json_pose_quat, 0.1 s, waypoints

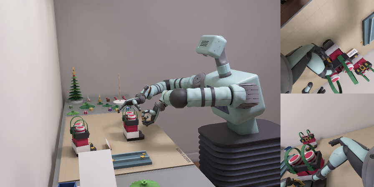R 597 -162 130, 27 85 -45, 95 -32 -2, 81, tips 13 -20 98, 18 98 100, 3 99 99. L 548 -71 102, 98 20 0, 0 -1 100, 9, tips 15 -23 91, 15 -52 92, 5 -36 61. Base. Camera 858 1347 539, -21 -96 -20, -98 22 -3
{"right": {"position": [0.597, -0.162, 0.130], "rotation": [0.312, -0.693, -0.495, -0.420], "gripper": 0.081, "thumb": [0.013, -0.020, 0.098], "index": [0.018, 0.098, 0.100], "middle": [0.003, 0.099, 0.099]}, "left": {"position": [0.548, -0.071, 0.102], "rotation": [0.448, 0.449, 0.545, 0.549], "gripper": 0.009, "thumb": [0.015, -0.023, 0.091], "index": [0.015, -0.052, 0.092], "middle": [0.005, -0.036, 0.061]}, "base": [0.000, 0.000, 0.000]}

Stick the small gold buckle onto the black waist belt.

{"right": {"position": [0.598, -0.159, 0.129], "rotation": [0.312, -0.695, -0.495, -0.418], "thumb": [0.013, -0.021, 0.098], "index": [0.018, 0.101, 0.098]}, "left": {"position": [0.550, -0.068, 0.102], "gripper": 0.007, "thumb": [0.015, -0.023, 0.090], "index": [0.015, -0.050, 0.092], "middle": [0.005, -0.037, 0.061]}, "base": [-0.001, 0.001, 0.000]}
